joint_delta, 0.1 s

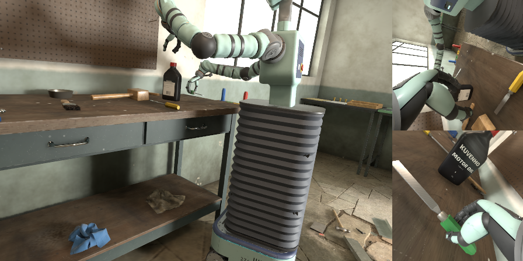R joints 55 40 -28 62 101 -83 -19, 615 -233 928, 0 0 -100, 56 83 0, 20, tips 13 22 104, 17 55 105, 3 55 105. L joints 48 70 -9 96 150 -111 -46, 473 300 1158, 45 -14 -88, 32 95 1, 46, tips 12 -10 104, 18 -68 105, 3 -68 105. Torso joints 285. Base. Camera -225 1388 1085, 42 -88 -23, -89 -45 9

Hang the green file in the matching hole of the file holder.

R528532501539539446558485t501519494i500488496m500492497 L500500500500500500500501t500500500i500500500m500500500 B500500500
